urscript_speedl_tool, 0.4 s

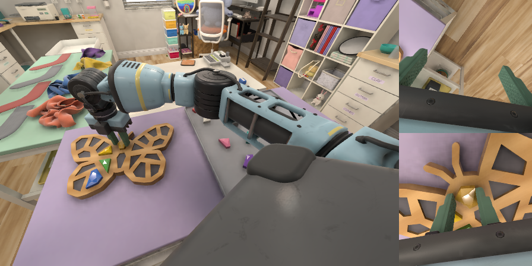R -275 394 341, -1 100 -2, 99 1 -12, 32. L -433 146 -107, 0 100 0, -73 0 -68, 110. Base. Head -43 46. Camera 432, 0 72 70, 100 0 0

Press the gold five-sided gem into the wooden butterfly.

speedl(in_tool([0.000, 0.000, -0.019, 0.00, 0.00, 0.00]), a=5) # right
rq_move(201) # right
speedl(in_tool([0.000, 0.000, 0.000, 0.00, 0.00, 0.00]), a=5) # left
rq_move(0) # left
set_base([0.000, 0.000, 0.000])
set_head([0.00, 0.00])
